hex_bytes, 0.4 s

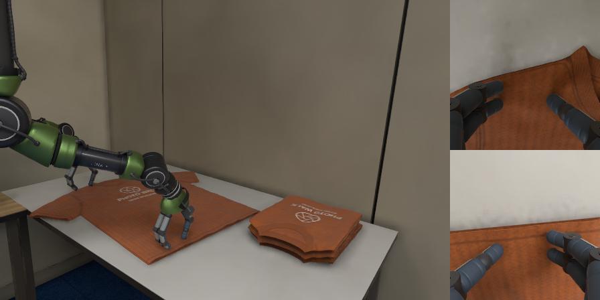R -130 479 855, 0 100 0, -69 0 -73, 50, tips 0 -34 146, 12 33 147, -12 33 147. L -580 479 1275, 0 100 0, 68 0 73, 50, tips 0 34 146, 12 -33 147, -12 -33 147. Base. Camera 510, 1 24 97, 100 -4 0

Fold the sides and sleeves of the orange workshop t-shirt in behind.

80280786580080080099E8008008008008008008008008008047FF854800800800992800800800800800800800800800800800800
